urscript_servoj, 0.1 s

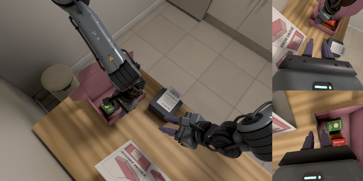R joints 60 0 -99 63 -65 -44 -8, 496 11 879, 34 -14 -93, -39 -92 0, 28. L joints 61 52 -78 85 -58 22 -154, 497 203 1018, -3 -67 -74, -100 5 0, 30. Torso joints 583. Base. Camera 658 149 1595, -37 -15 -92, -44 90 3
servoj([1.0529, -0.0058, -1.7279, 1.0972, -1.1324, -0.7692, -0.1365]) # right
rq_move(178) # right
servoj([1.0576, 0.9098, -1.3639, 1.4775, -1.0124, 0.3778, -2.6806]) # left
rq_move(173) # left
set_torso([0.583])
set_base([0.000, 0.000, 0.0000])

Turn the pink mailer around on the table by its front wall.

servoj([1.0332, -0.0225, -1.7635, 1.0228, -1.0444, -0.7424, -0.2107]) # right
set_base([0.000, 0.000, -0.0001])
